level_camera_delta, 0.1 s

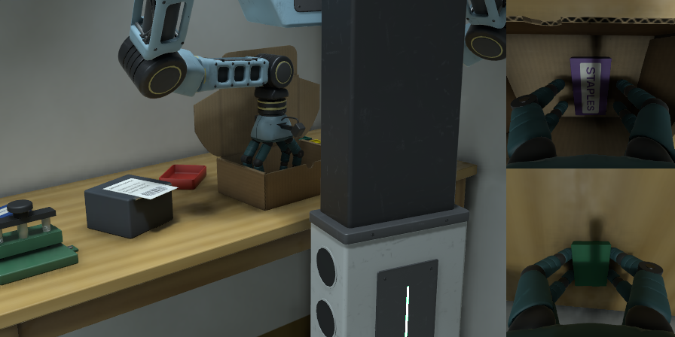R 321 459 1661, 0 100 0, -74 0 68, 45, tips 19 -30 131, 19 31 131, -19 31 131, -19 -31 131. L 32 439 1437, 0 100 0, -78 0 -63, 71, tips 19 43 131, 19 -43 131, -19 -43 131, -19 43 131. Base. Camera 1274, -1 28 96, 100 2 0

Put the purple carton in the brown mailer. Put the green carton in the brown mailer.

R500494500500500500485t500507499i500487497m500487497r500512497 L499444499500500500501t500501500i500500500m500500500r500500500 B500500500
